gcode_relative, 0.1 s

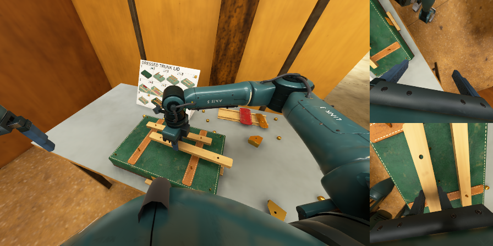R 398 -37 142, -1 -2 -100, 83 -55 0, 31. L 310 331 303, 1 0 -100, -34 94 0, 110. Base. Head -10 45. Camera 109 -14 547, 70 -12 -71, -17 -98 0

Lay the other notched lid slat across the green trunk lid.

T1 G91 G1 X0.7 Y22.8 Z-1.3 A0.1 B0.0 C0.9 S0.0
